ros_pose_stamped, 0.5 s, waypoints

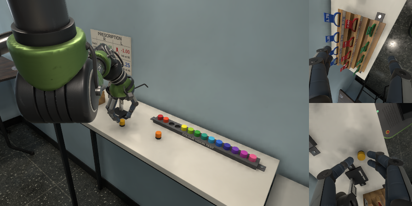R 477 -55 44, -3 1 -100, -85 52 3, 31, tips 0 -25 145, 12 23 147, -12 23 147. L 482 221 99, 48 0 -88, -88 0 -48, 126, tips 0 75 145, 12 -74 147, -12 -74 147. Base. Camera -77 -451 472, 79 38 -48, 45 -89 3
right_pose: {position: {x: 0.4765, y: -0.0549, z: 0.0438}, orientation: {x: 0.490, y: -0.871, z: -0.013, w: 0.010}}
right_gripper: {position: 0.0310}
right_thumb: {thumb_x: 0.0000, thumb_y: -0.0248, thumb_z: 0.1451}
right_index: {index_x: 0.0115, index_y: 0.0232, index_z: 0.1466}
right_middle: {middle_x: -0.0115, middle_y: 0.0235, middle_z: 0.1468}
left_pose: {position: {x: 0.4818, y: 0.2215, z: 0.0990}, orientation: {x: -0.685, y: 0.685, z: -0.174, w: 0.174}}
left_gripper: {position: 0.1261}
left_thumb: {thumb_x: 0.0000, thumb_y: 0.0752, thumb_z: 0.1454}
left_index: {index_x: 0.0115, index_y: -0.0741, index_z: 0.1465}
left_middle: {middle_x: -0.0115, middle_y: -0.0741, middle_z: 0.1465}
base: {forward: 0.0000, left: 0.0000, turn_left: 0.000}

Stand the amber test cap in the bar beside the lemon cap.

right_pose: {position: {x: 0.4772, y: -0.0547, z: 0.0273}, orientation: {x: 0.493, y: -0.870, z: -0.014, w: 0.008}}
right_gripper: {position: 0.0163}
right_thumb: {thumb_x: 0.0000, thumb_y: -0.0175, thumb_z: 0.1451}
right_index: {index_x: 0.0115, index_y: 0.0143, index_z: 0.1466}
right_middle: {middle_x: -0.0115, middle_y: 0.0146, middle_z: 0.1468}
left_pose: {position: {x: 0.4818, y: 0.2214, z: 0.0990}, orientation: {x: -0.685, y: 0.685, z: -0.175, w: 0.175}}
base: {forward: -0.0001, left: 0.0001, turn_left: 0.000}
